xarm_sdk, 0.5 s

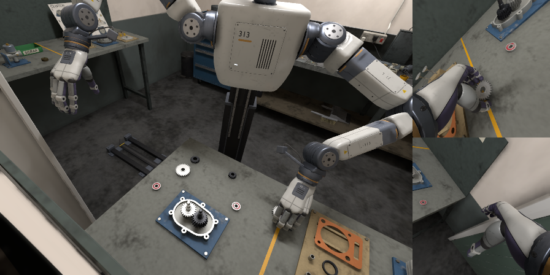R 389 -489 271, 0 0 -100, 100 0 0, 96, tips 15 -12 123, 21 106 124, 4 106 125, -13 107 122, -28 104 102. L 477 169 14, 0 1 -100, -90 44 0, 59, tips 15 -10 124, 21 -84 125, 4 -84 125, -12 -84 122, -27 -86 109. Base. Camera 843 -54 607, -74 -9 -66, -18 98 7
right.set_servo_cartesian([389.0, -489.1, 270.5, 179.9, 0.0, 90.0])
right.set_gripper_position(850)
right.move_thumb(14.9, -12.0, 123.1)
right.move_index(21.1, 105.6, 124.2)
right.move_middle(3.9, 106.3, 125.3)
right.move_ring(-12.6, 106.7, 121.6)
right.move_little(-28.1, 104.4, 102.2)
left.set_servo_cartesian([477.1, 168.6, 14.3, 179.9, 0.3, -116.2])
left.set_gripper_position(519)
left.move_thumb(15.0, -10.3, 124.4)
left.move_index(21.4, -83.6, 125.1)
left.move_middle(4.0, -84.3, 124.9)
left.move_ring(-12.2, -84.2, 121.9)
left.move_little(-27.3, -85.6, 109.4)
base.move(0.0, 0.0, 0.0)

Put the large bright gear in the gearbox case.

right.set_servo_cartesian([389.2, -488.9, 270.5, 180.0, 0.0, 90.0])
left.set_servo_cartesian([477.3, 169.2, 13.6, 179.8, 0.3, -116.2])
left.set_gripper_position(303)
left.move_thumb(15.1, -17.7, 124.4)
left.move_index(20.4, -79.6, 125.1)
left.move_middle(3.9, -75.5, 124.9)
left.move_ring(-12.1, -75.4, 122.0)
left.move_little(-27.4, -77.5, 109.4)
base.move(0.0, -0.1, 0.0)
